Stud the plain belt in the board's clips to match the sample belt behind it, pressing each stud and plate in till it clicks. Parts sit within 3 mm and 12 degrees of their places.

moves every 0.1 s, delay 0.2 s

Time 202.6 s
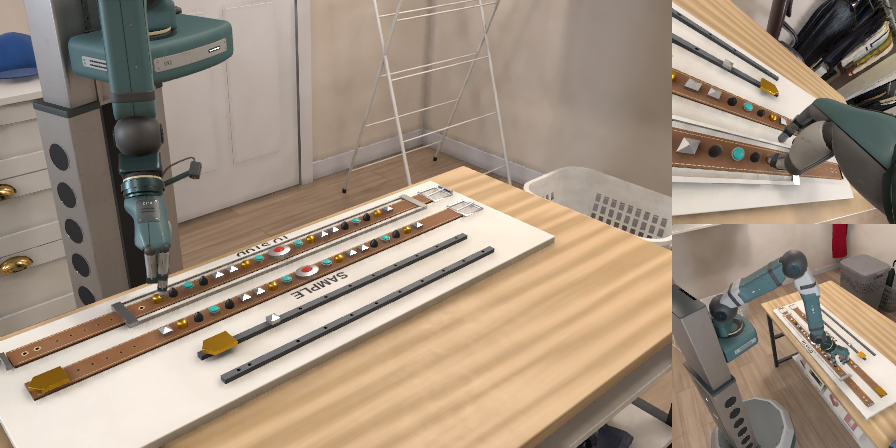C528 R438649481497600499527499404012t515527624i516566625m506544574e424511533

R546500488499488503500
R546500488499488502500
R545500488498488502500
R545500488498489502500
R542502489498490502500
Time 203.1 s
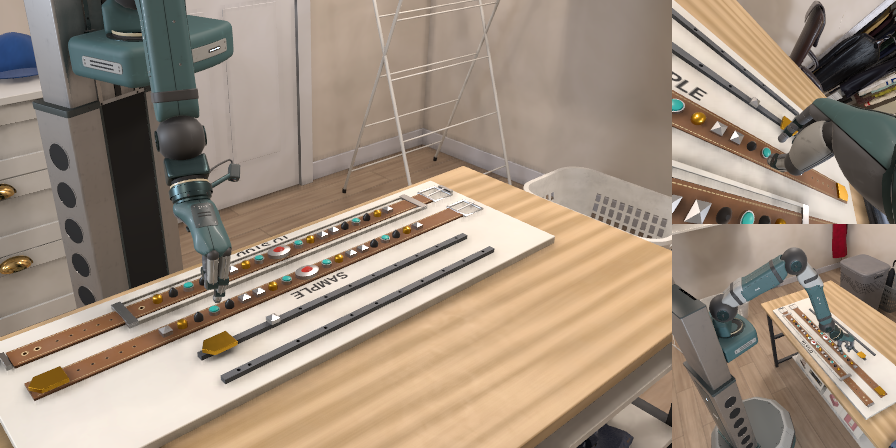C528 R459648475493600496547500411012t515527624i516566625m506544575e433514534

R535504491498491502500
R525505494498493502500
R515507497498495501500
R507505499
R502503500
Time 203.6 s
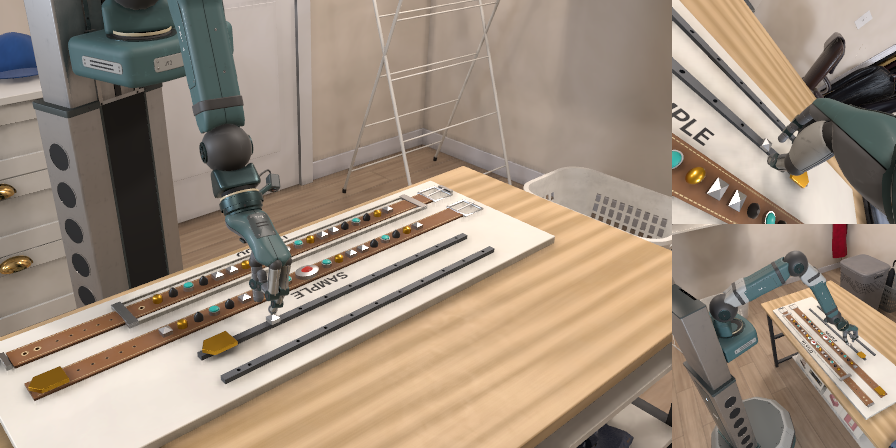C528 R479650469489599490562499422012t515527624i516566625m506544575e443522534

R501501501500500500500
hold
R500500500
hold
R500501500
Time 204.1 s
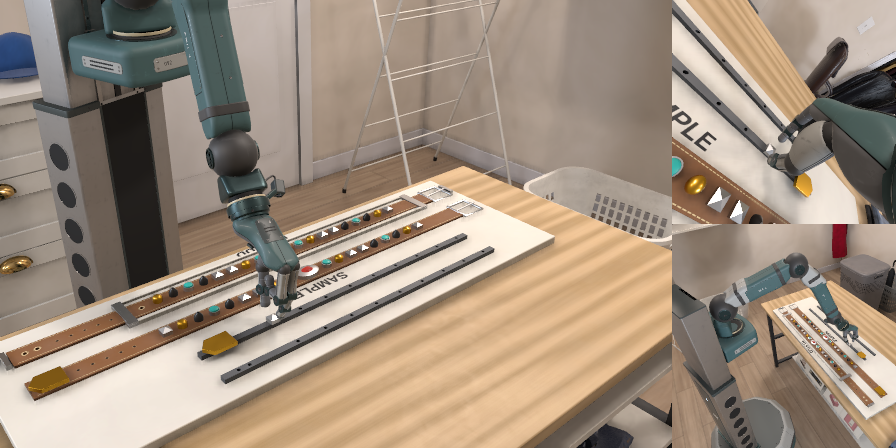C528 R480651469489599490563499423012t515527624i516566625m506544575e443523534

R500505500
R500510500
R500510500
R500507500
R500503500
hold
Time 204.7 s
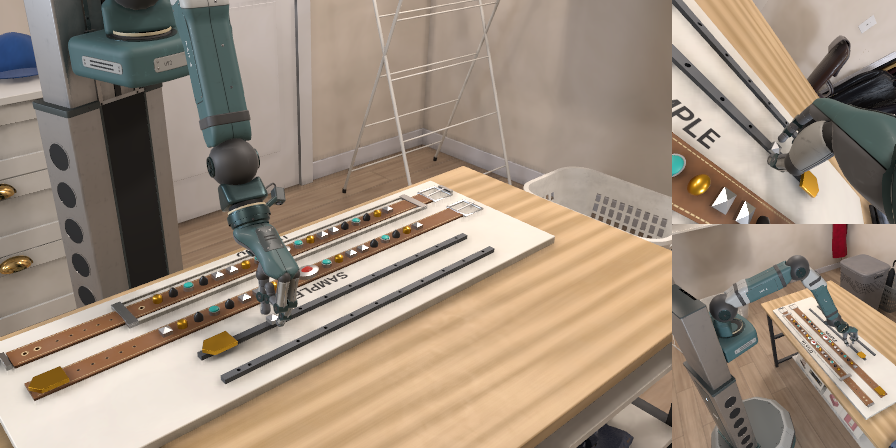C528 R480655469489599490563499423012t515527624i516566625m506544575e444526533

hold
Rt500505500i500496500
hold
Rt500505500i500495500
Rt500504500i500495500
Rt500504500i500495500
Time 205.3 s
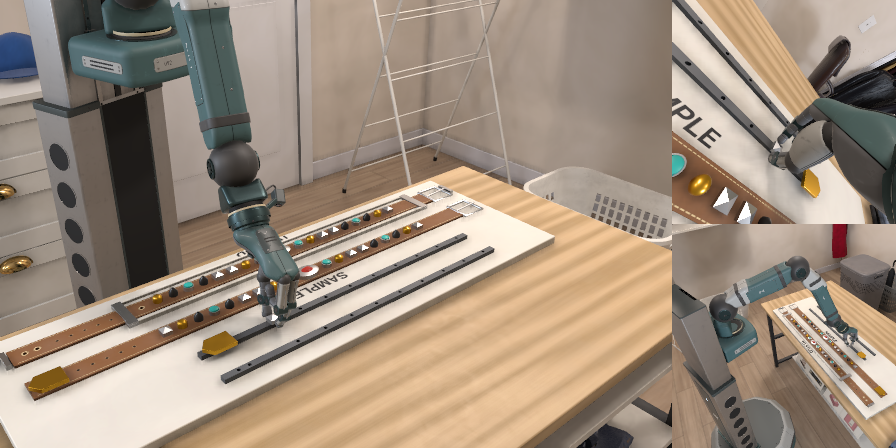C528 R480655469489599490563499423007t515531624i516563625m506544575e444527533

Rt500501499i500498499
Rt501504499i501496499m500500498
Rm500500497
R500498500t501506499i501495499
R500492500t500505499m500500497
R497488501
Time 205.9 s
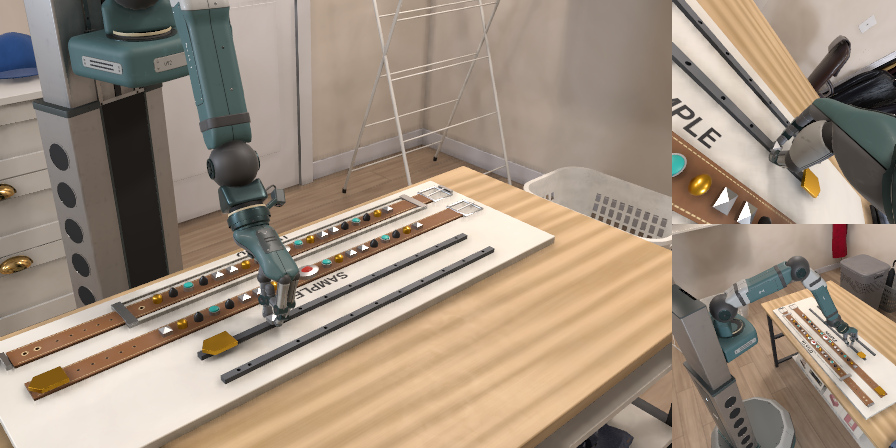C528 R480655469489599490563499423004t515533624i516560626m506544573e444526533

R493485502499499501500m500500497
R485487504498498503500
R474490505497498504500
R463495507497499504500
R456498509497500504500
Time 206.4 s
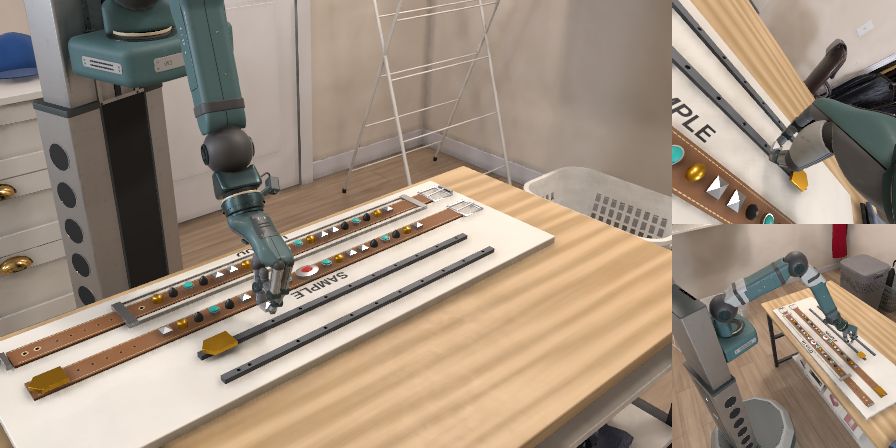C528 R475649470487598487565499424004t515533625i516560626m506544569e440519535

R453500509497501504500
R451500509497502504500
R451500509497503504500
R451501510497503505500
R453502509497503505500
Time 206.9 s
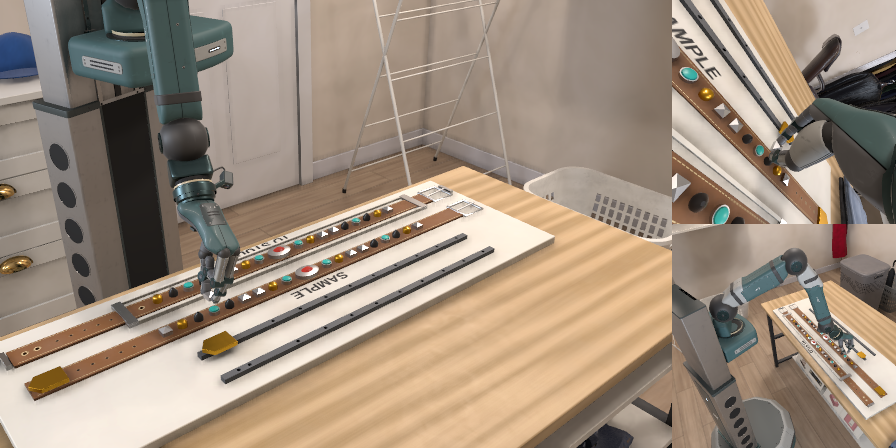C528 R451648475479596481563499423004t515533625i516560626m506544569e429513533

R458505507497502505500
R467509506497501504500
R479512504498500503500
R489513502499500502500
R494512501
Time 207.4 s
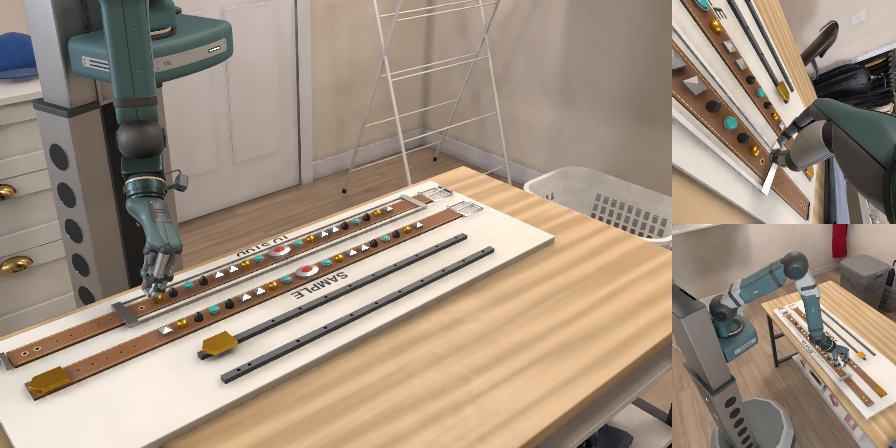C528 R430650479472593477561499421004t515533625i516560626m506544569e421514531

R498508499499500501500
R500504500
R500501500
hold
hold
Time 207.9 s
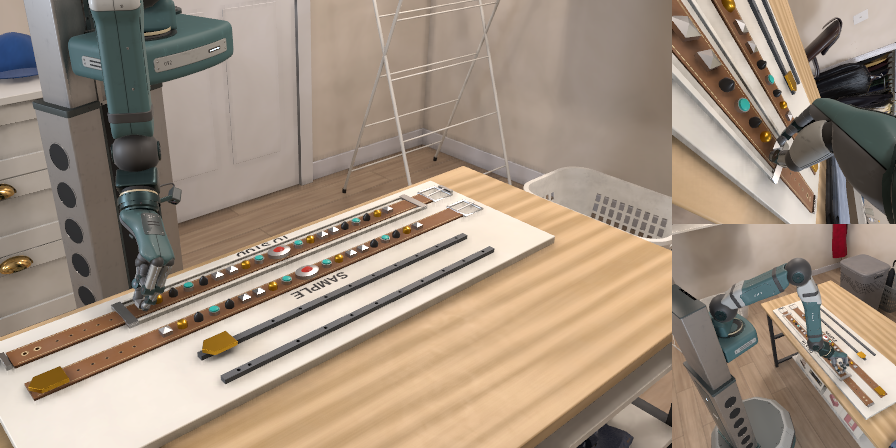C528 R427655479470592475561499421004t515533625i516560626m506544569e420519528

hold
R501501500500500500500
Rt501504499i500497499
R500501500t500501500i500499500
Rt500499500i500501500
Rt500497500i500503500
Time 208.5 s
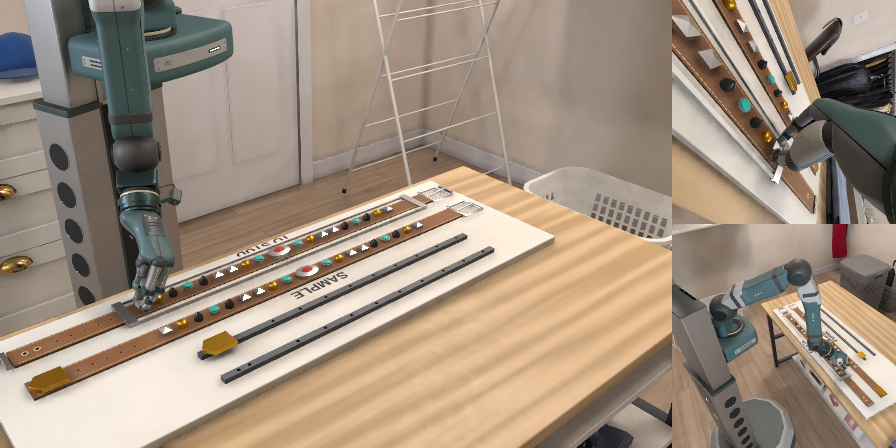C528 R428655479470592475561499421004t515533625i516560626m506544569e420519528

Rt500495500i500505500
Rt500494500i499506500m500500502
Rt500497500i499504500
Rm500500502
Rm500500502
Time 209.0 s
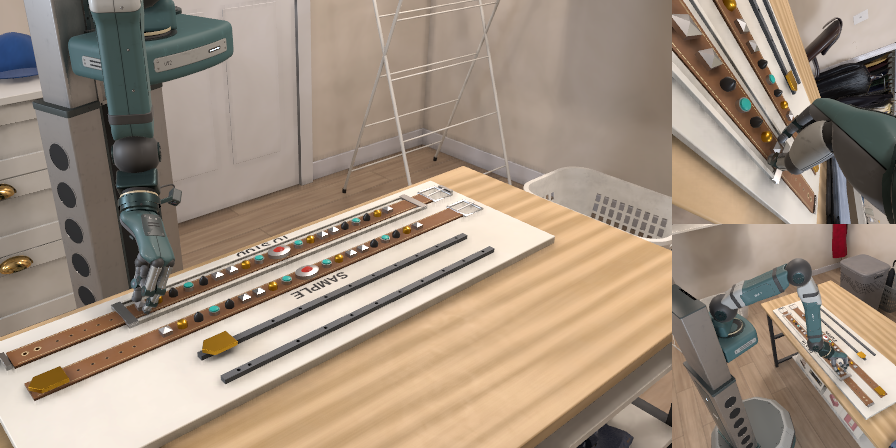C528 R428655479470592475561499421013t515527625i516566626m506544570e420519528

Rm500500502
Rm500500502
Ri500499500m500500502
R500499500
R500495500
R501490500t500495500i500505500
R504487498501500499500t500489500i500511500
R508486494
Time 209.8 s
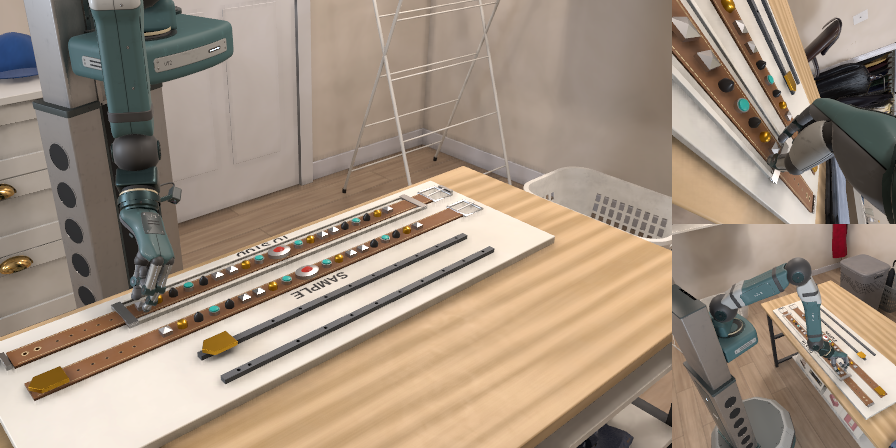C528 R428654479470592475561499421013t515527625i515566626m507544574e420518528

R517487486502499498500
R526491480502499497500
R533495475502498497500
R537498472502497497500
R539500471502498497500
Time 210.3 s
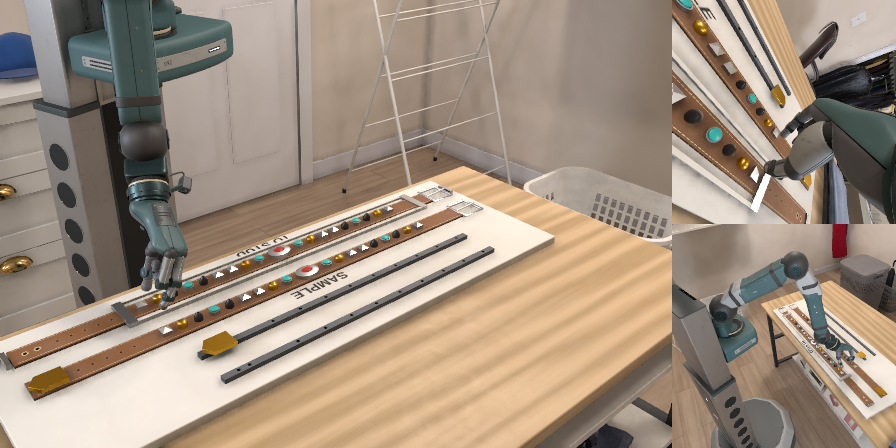C528 R437648472473594478562499421029t515516625i515577626m507544574e423514531

R539500472502498497500
R536501474502499497500
R531503478502500497500
R522505485
R513507492501501498500
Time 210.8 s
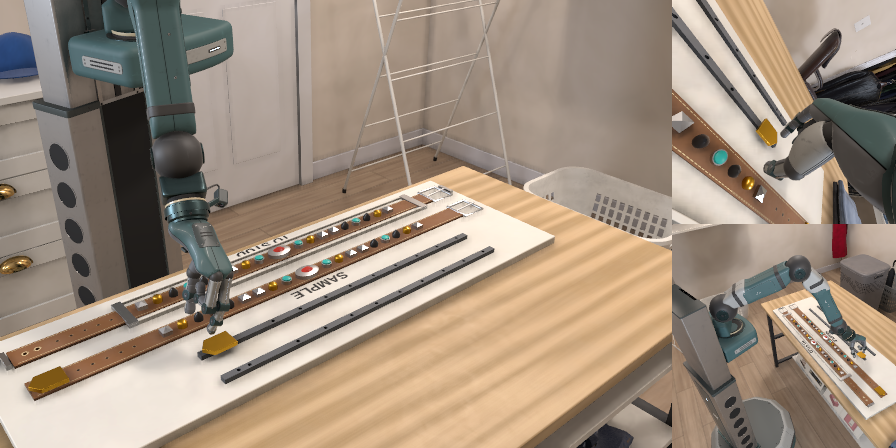C528 R457648457478596481564500423029t515516625i515577626m507544574e431521530

R506505497
R502503500
hold
hold
R500500500
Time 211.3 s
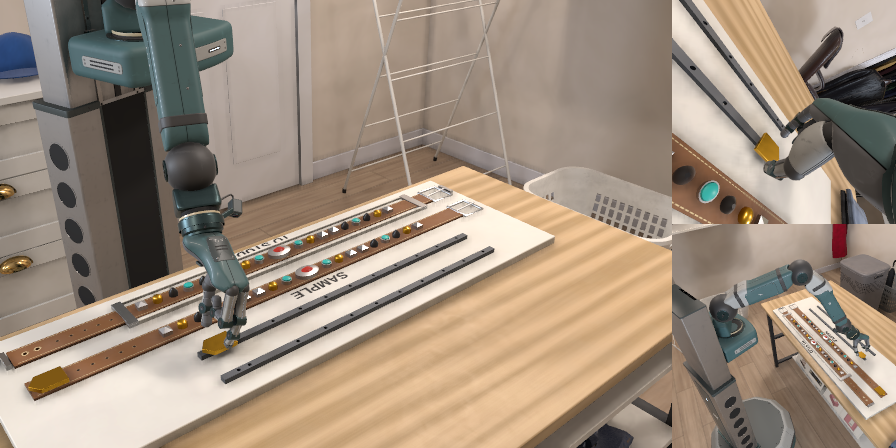C528 R462651454480597483563499423029t515516625i515577626m507544574e434526529

hold
R500501500
R500506500
R500511500
R500511500
R500507500
R500503500
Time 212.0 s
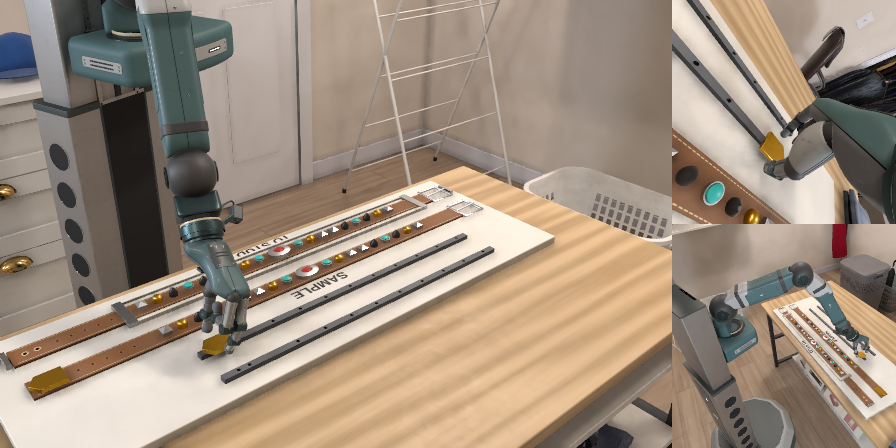C528 R462655454480597483563499423029t515516625i515577626m507544574e434529528

hold
hold
Rt500506500i500493500
hold
Rt500506500i500493500
Rt500505500i500493500
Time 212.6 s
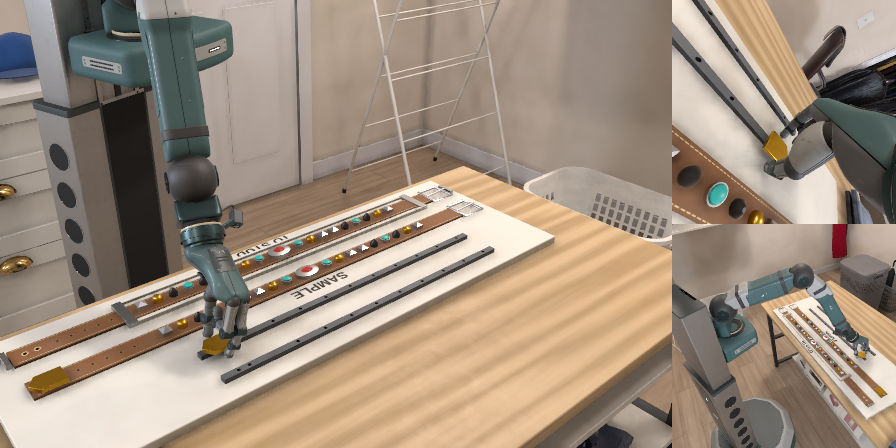C528 R462655454480597483563499423023t515520625i515572626m507544574e434530528

Rt500505500i500493500
Rt500500499i500497499
Rt501504499i501494498
Rt501507498i501492497m500500497
R500498501i501492498
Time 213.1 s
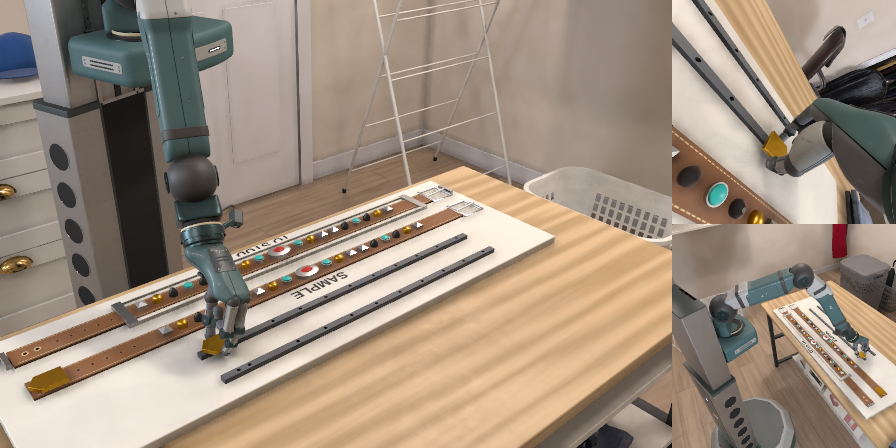C528 R462655454480597483563499423019t515522625i515568626m507544574e434530528

R500492501m500500497
R497485500499499501500m500500497
R493480500498497503500m500500497
R484481501497496504500t500507499m500500497
R472485500495497505500
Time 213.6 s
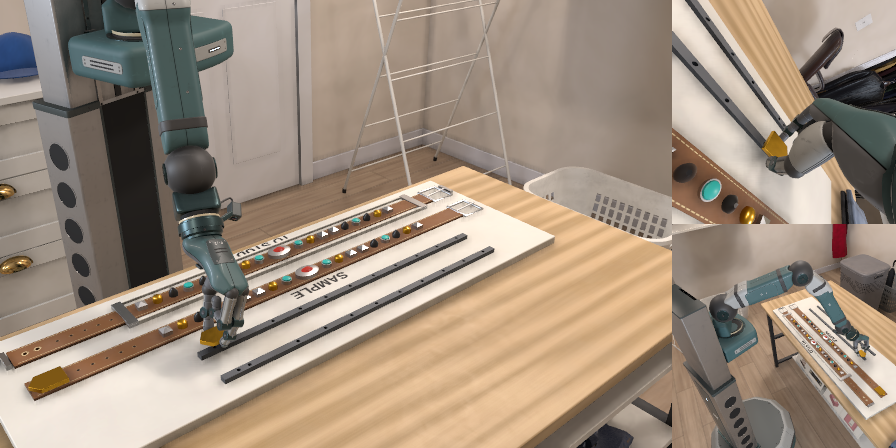C528 R461651454480596482564499424018t515523624i515568625m507544570e434527528

R461491500494498506500m500500497
R453497500494499507500
R450500499494500507500
R448501499495501507500
R448501500495501507500
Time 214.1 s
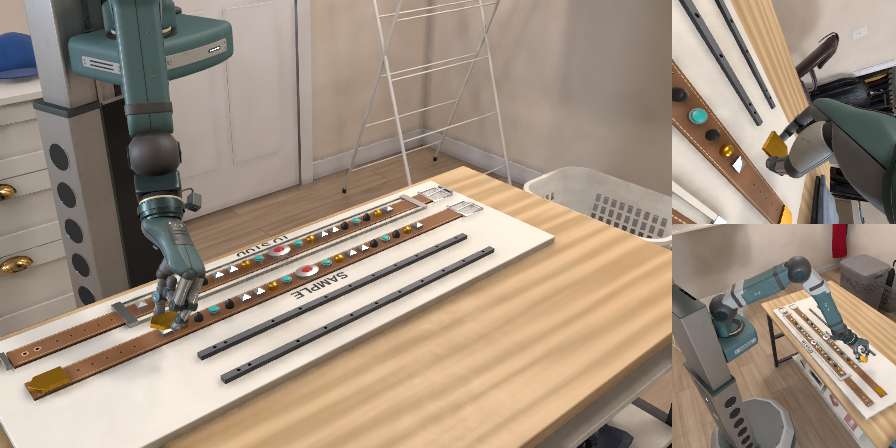C528 R442645454470591471568499426018t515523624i515567625m507544566e426519529

R448501500494502507500
R448500499494503507500
R448501499495503507500
R450503500494503507500
R455506500494502507500
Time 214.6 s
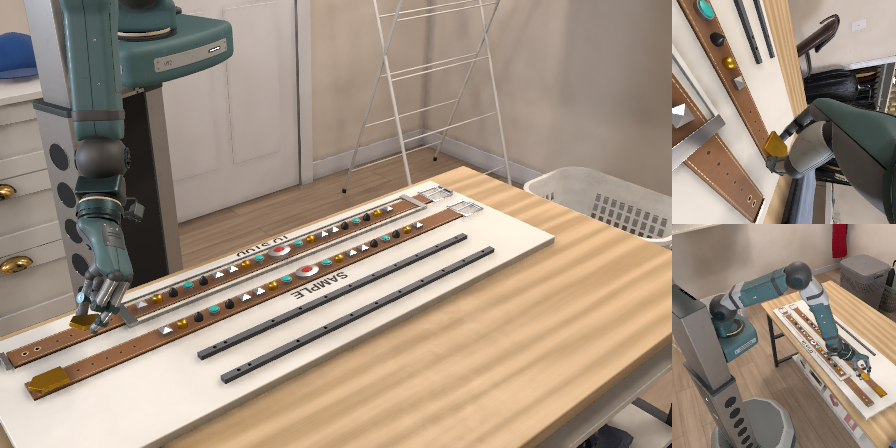C528 R414645453458583463565499424018t515523624i515567625m507544565e413519527

R465511500495501507500
R478515500496500506500
R488516501
R495513501499500502500
R499508500
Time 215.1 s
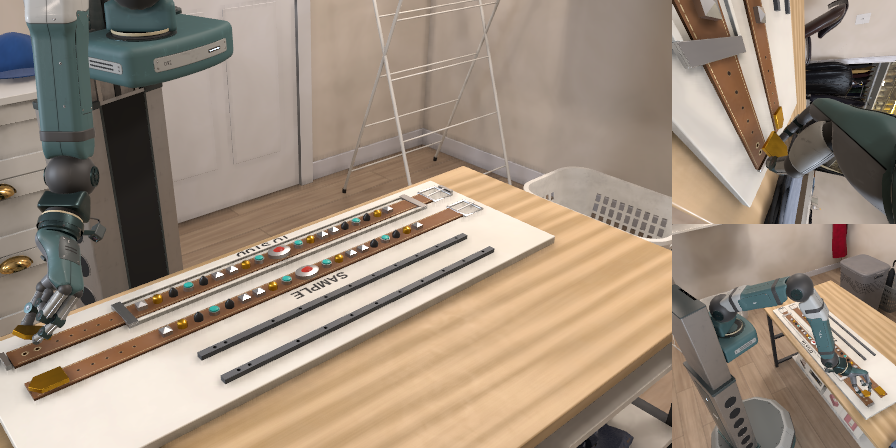C528 R395652452448574457564499423018t515523624i515567625m507544565e403527524

R500505500
hold
hold
hold
R501500499
hold
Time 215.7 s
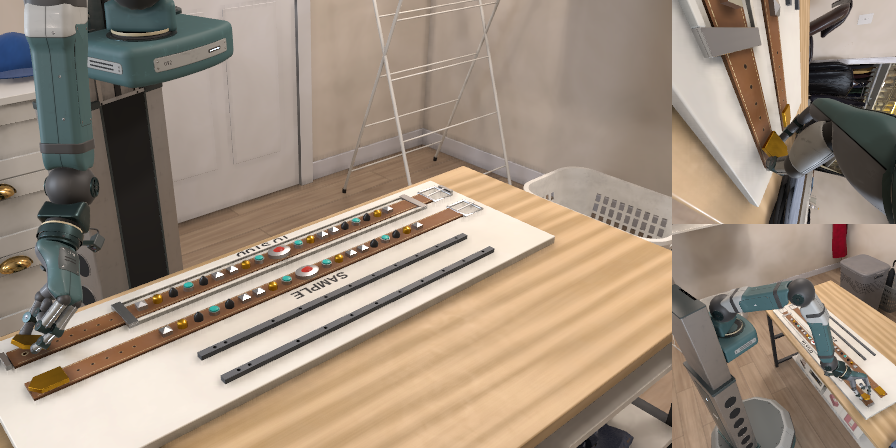C528 R395654452448573456564499423018t515523624i515567625m507544565e402529523

R501501499
R500502499
R499503499
R498503499
R499503499
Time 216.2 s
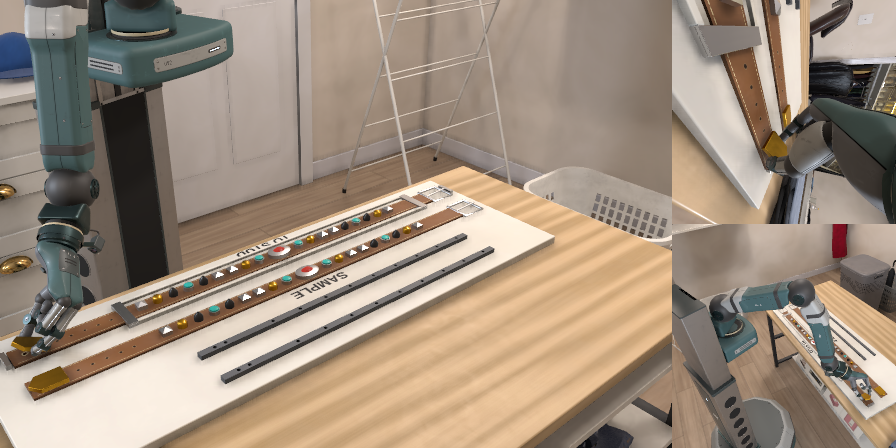C528 R395655451448573456564499423018t515523624i515567625m507544565e402530523

R499503499
R499503500
R500503500
hold
Rt500505499i500495499m500500499
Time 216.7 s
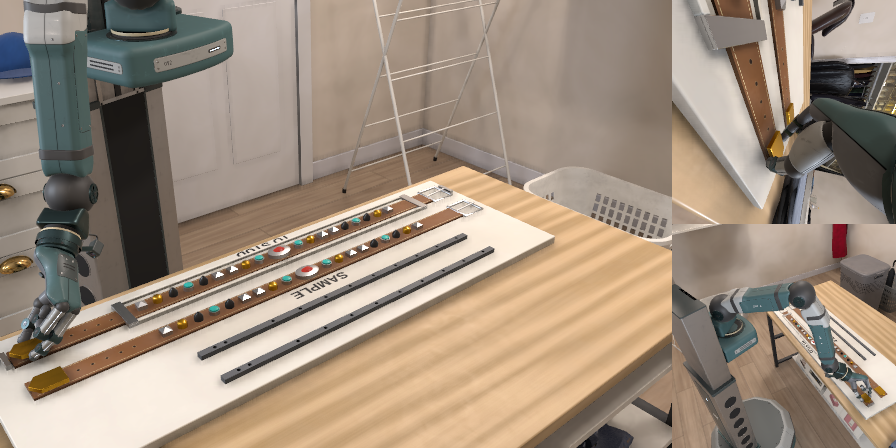C528 R394657451448573456564500423018t515523624i515567625m507544565e402532522

R500500500t500502500i500498500m500500499
Rt500499500i500501500m500500501
Rt500497500i500503500m500500501
Rt500495500i500505500
Rt501493500i501509500m500499504
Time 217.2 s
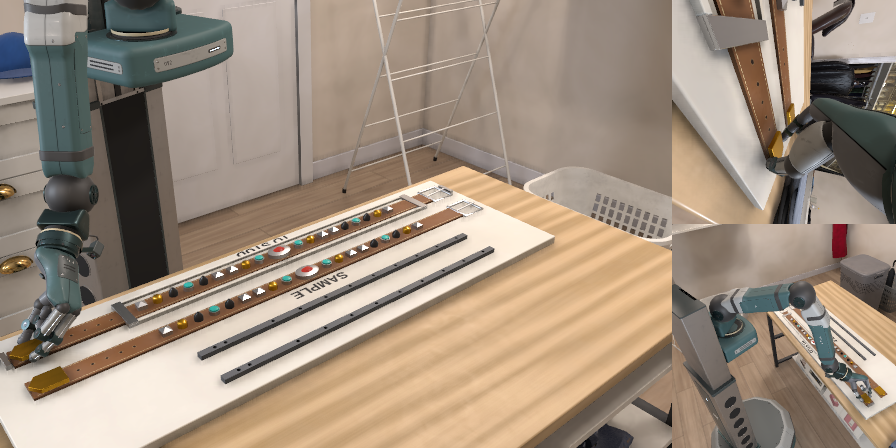C528 R394657451448573456564500423020t514521624i515569625m507544565e402532522

Rt501496500i501507500m500500506
Ri500504500m499500506
Rm499500505
hold
Rt500501500m500500502
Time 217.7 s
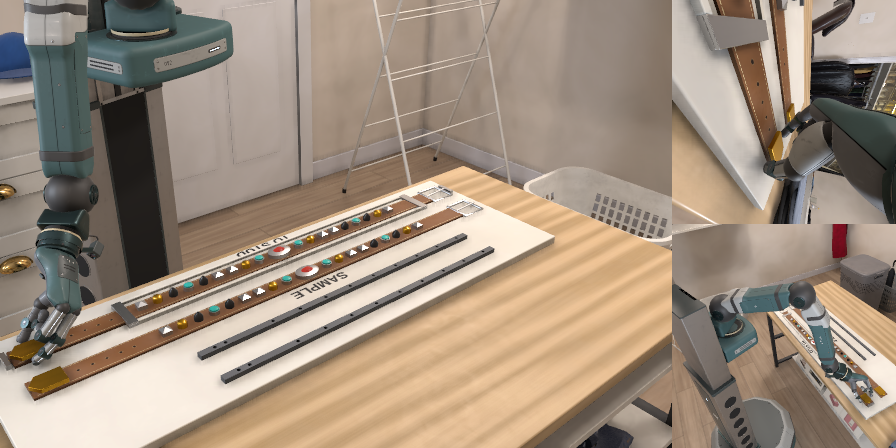C528 R394657451448573456564500423029t515516624i515577625m506543573e402532522

hold
R500499500
R500495500
R500491500500501499500
R499489499502503496500
R499490499505506493500
R499491499507507491500
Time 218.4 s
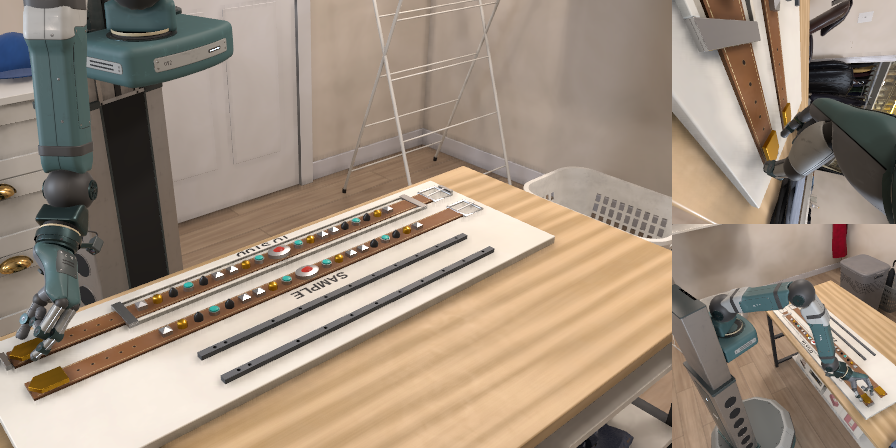C528 R394654451448574457563499422029t515517624i515577625m506544574e402530523

R499491498507508491500
R499491498506508491500
R499491498505509491500
R498492498505510490500
R498492498505510490500
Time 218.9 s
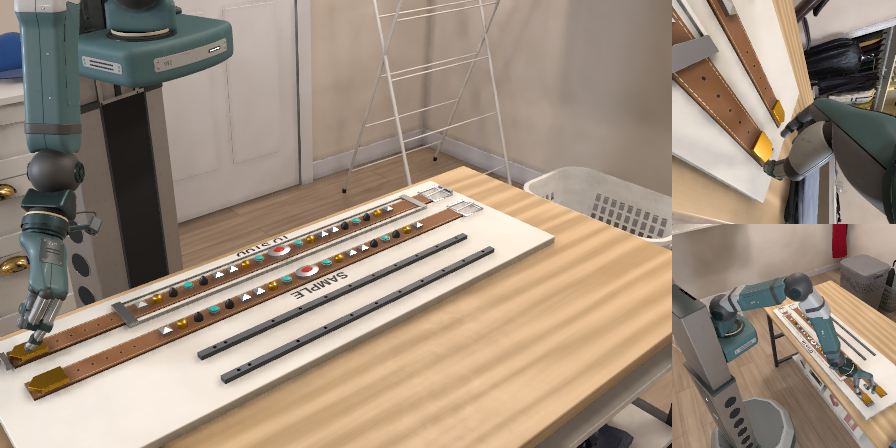C528 R394649451458587475549499413029t515517624i515577625m506544574e401522525

R499493499505511490500
R499493499504511490500
R498494498503512490500
R498495498503513490500
R498496499503513489500
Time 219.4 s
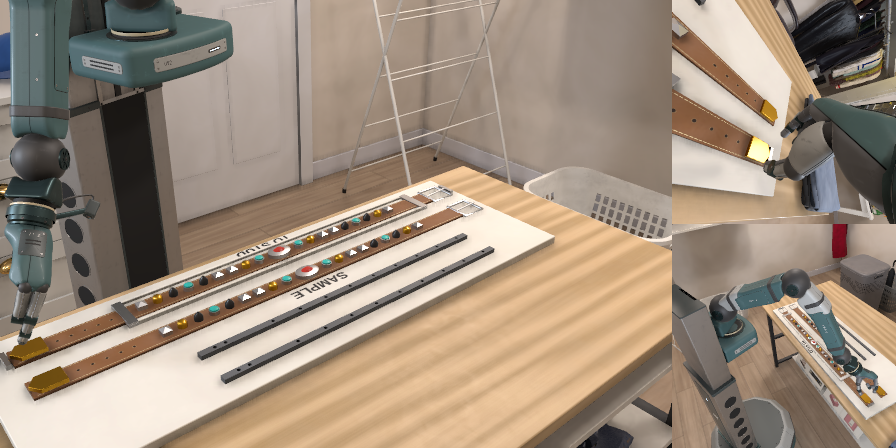C528 R394646450472595490530499404029t515517624i515577625m506544574e400519527

R498496499502514490500
R498496499501514489500
R498497500500514489500
R497498500500515489500
R497499500500514490500
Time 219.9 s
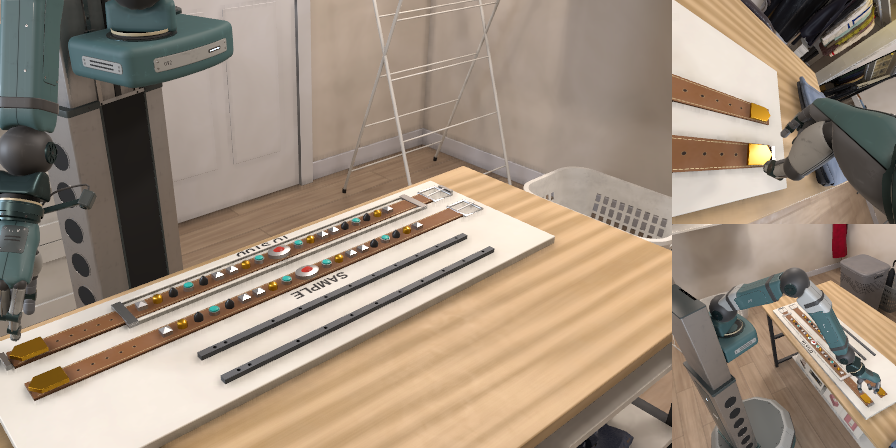C528 R393644450489599498506499400029t515517624i515577625m506544574e399518527

R499500500500508494500
hold
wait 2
Rt504502501i500504500m500500501
Rt529517498i501519499m500499515
Rt549539486i505546488m498529546
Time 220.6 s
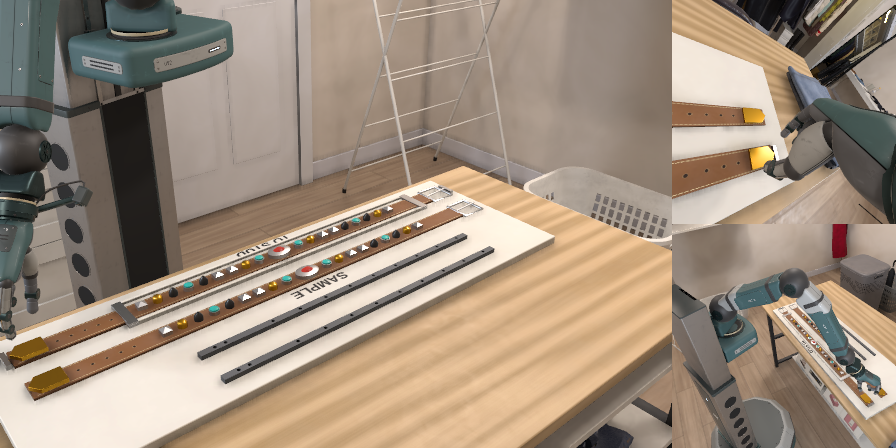C528 R393644450500600499490499401029t515517624i515577625m506544574e397518527

Rt549558468i509555477m497581544
Rt521566456i509542477m499602515
Rt491556460i507520485m501579487
Rt487531477i504508493
Rt492510493i501500501m500508493
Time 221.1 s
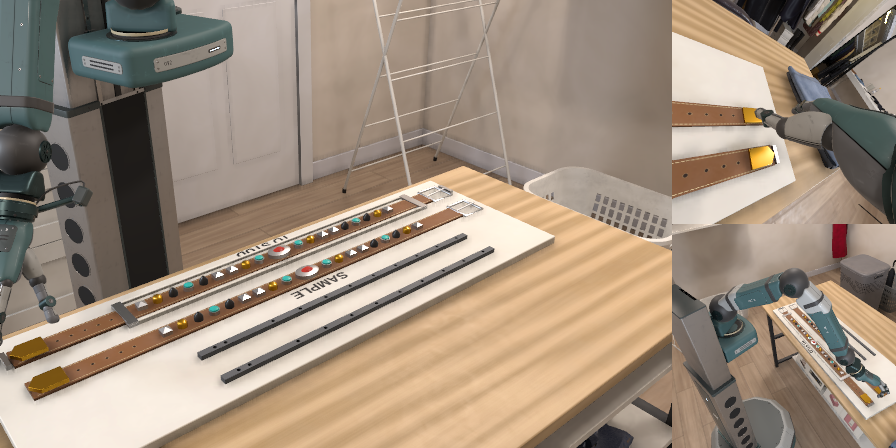C528 R393644450500600499490499401037t573571597i523633607m503613625e397518527

Rt498492507i494478517m499480512
Rt493478514i490445528m499432515
Rt481464512i493421521m501404483
Rt469456501i497431507m503421455
Rt471463493m502462454
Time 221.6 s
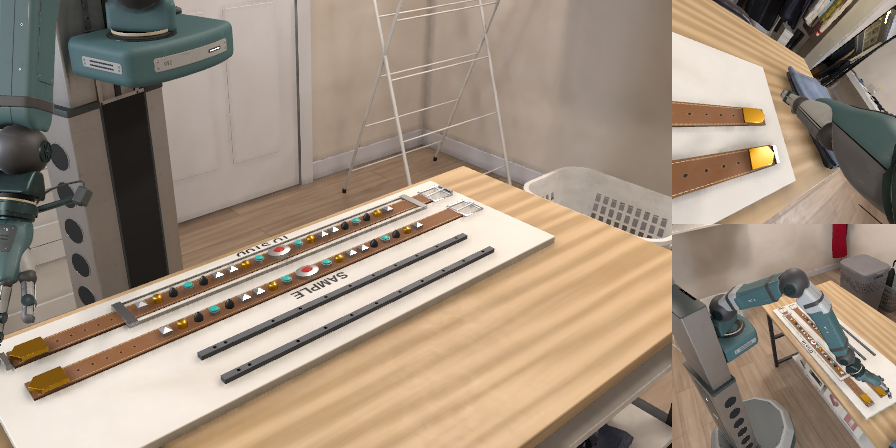C528 R393644450500600499490499401000t556589586i518606624m503603625e397518527

Ri500487498
Rt490488498i500497499m500499492
Rt495497498i500496499
R500500501498501500500t497498499i500496499
R499502501495502499500
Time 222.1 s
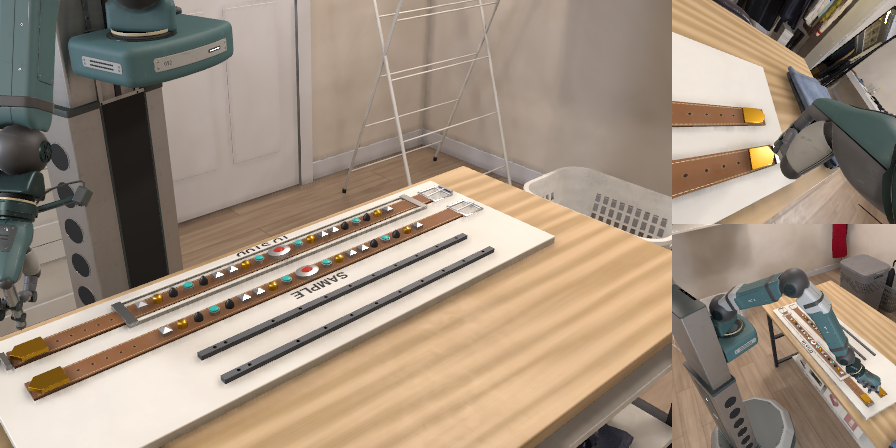C528 R393644450500600499490499401000t523545582i517551625m506543575e397518527

R499506502491503499500t499499498
R499511504488504498500
R500513505487504498500t500500499
R500514505487503499500
R499512504487502499500
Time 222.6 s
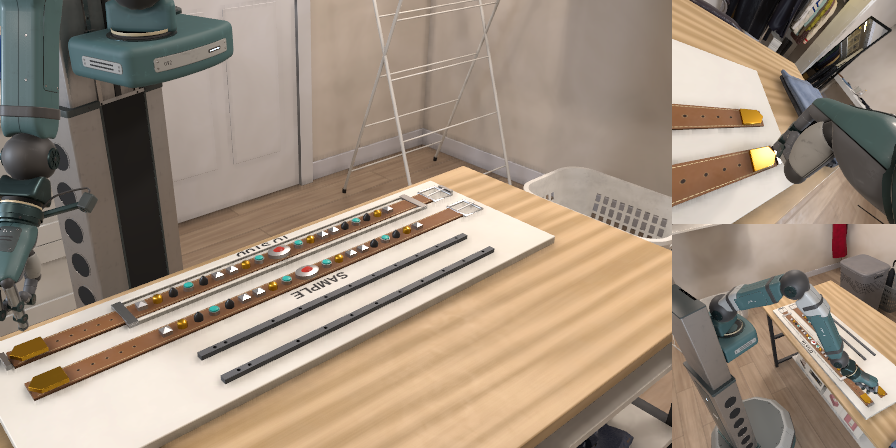C528 R393646451502599487485487402000t521544580i517548625m506543575e397520527

R499508503489502499500
R500507502493501499500
R500510501
R500513500
R500514500
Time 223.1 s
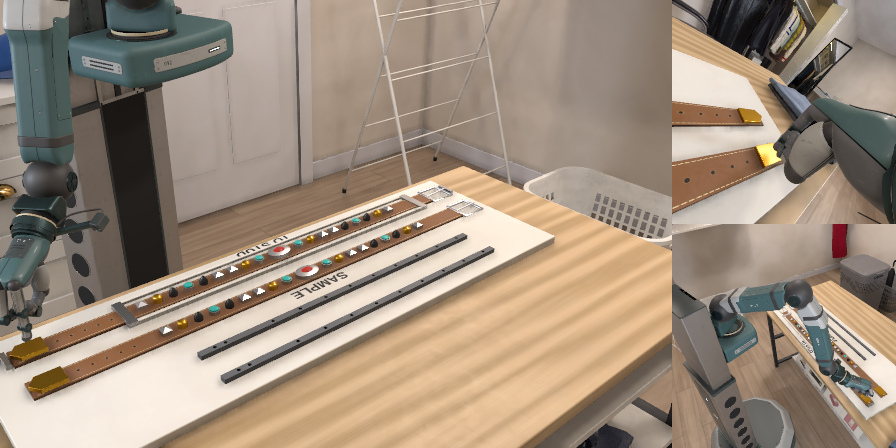C528 R393652452503594467481468407000t521544580i517548625m506543574e396528524

R500512500
R500512501501500500500
R500505501
R500493501
R502486501
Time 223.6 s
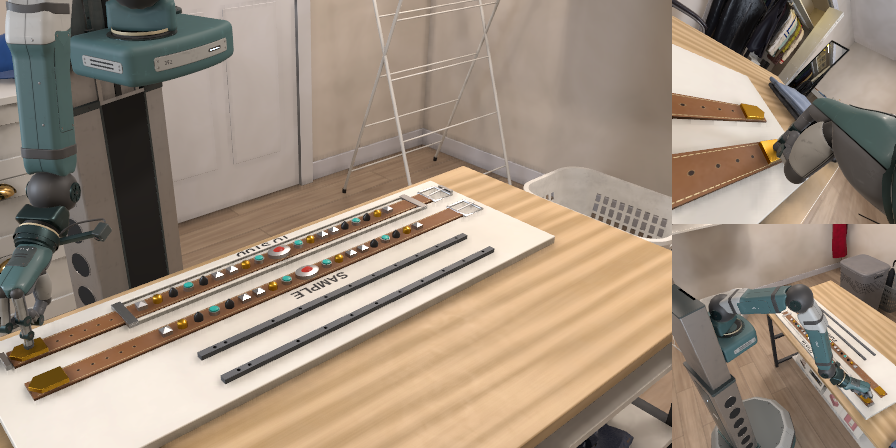C528 R393655452503594465481466408000t521544580i517547624m506543574e396532523

R505486504500499500500
R513492510500498500500
R522497517500496500500
R530498523500494500500
R535498528500493500500
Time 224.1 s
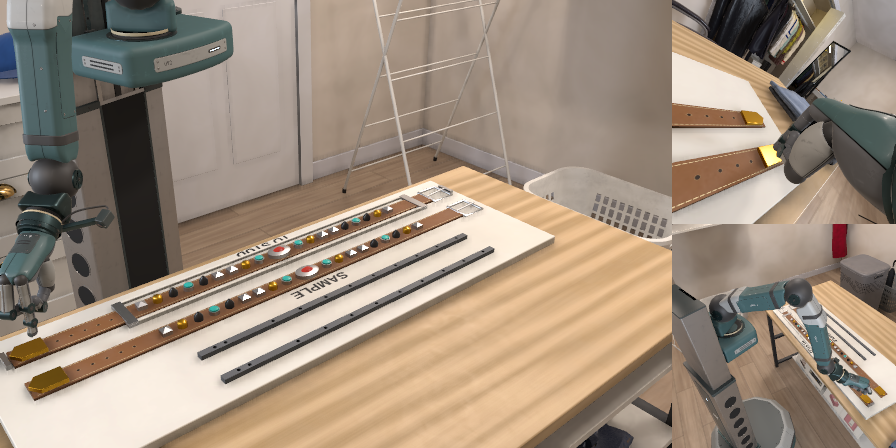C528 R397650455504594466483467407000t521544580i517548625m506543574e399525524

R538500531501492500500
R540501531501492500500
R538501529500492500500
R534502526500493500500
R527503520500494499500
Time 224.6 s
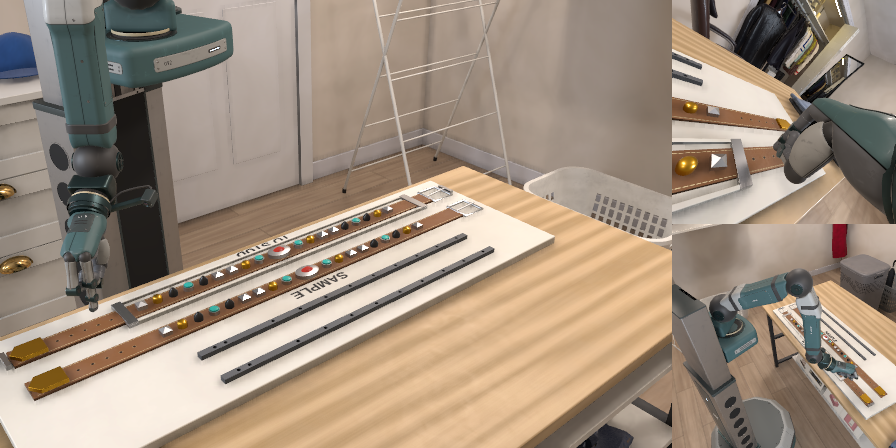C528 R414650470507594467494468406000t521544580i517548625m506543574e408522525

R518505513500496499500
R509506507
R504506502
R502508500
R501512500
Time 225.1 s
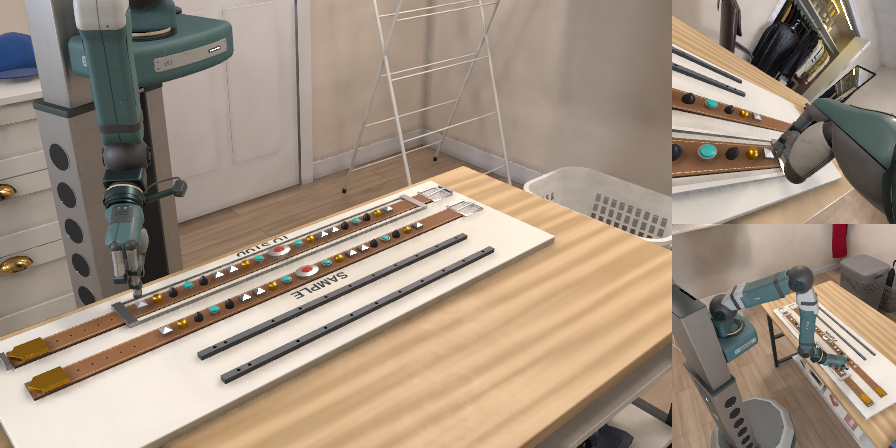C528 R425652479511594468503467406000t521544580i517548625m506543574e415523525

R500511500
R500509501
R500504500
R500495500
R505491504501498501500
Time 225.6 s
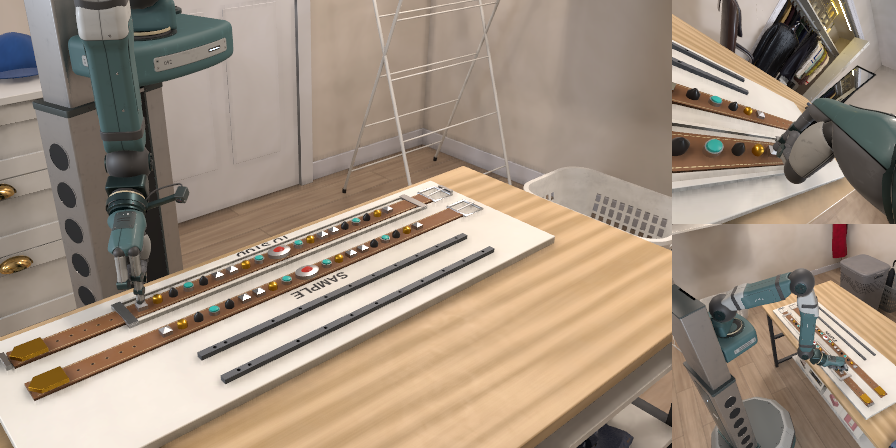C528 R426654479511594467503466406000t521544580i517547624m506543574e416527524

R515493512500496501500
R517499514500496500500
R510503507
R503508501
R501512500
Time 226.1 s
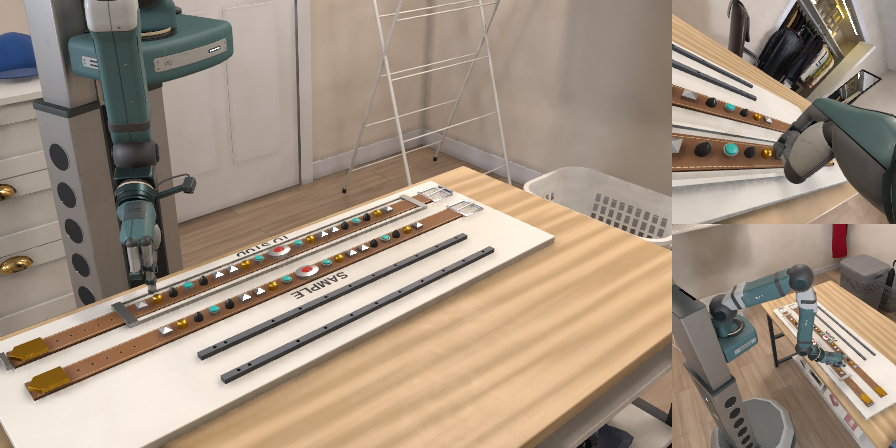C528 R431652483512594468507467406000t521544580i517548625m506543574e419524526

R500511501
R500509501
R500504500
R500495500
R506490504501498500500
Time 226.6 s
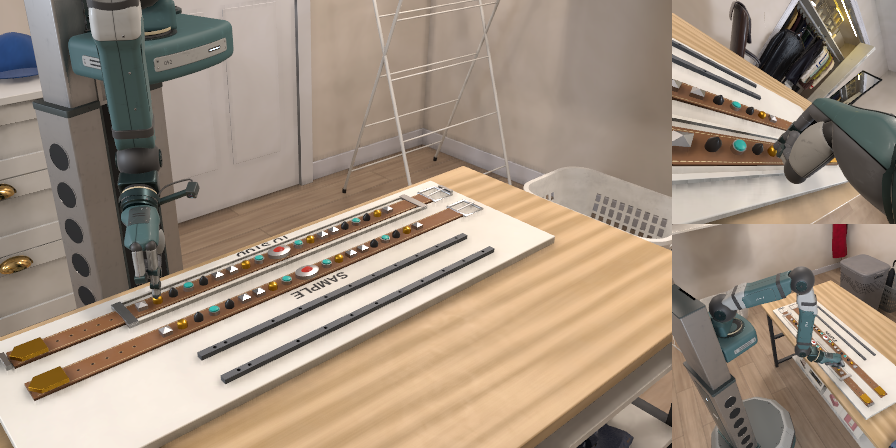C528 R431654484512594467508466406000t521544580i517549625m506543574e419527525

R516492512500496500500
R517498514500495500500
R509503507
R502507502
R500511500
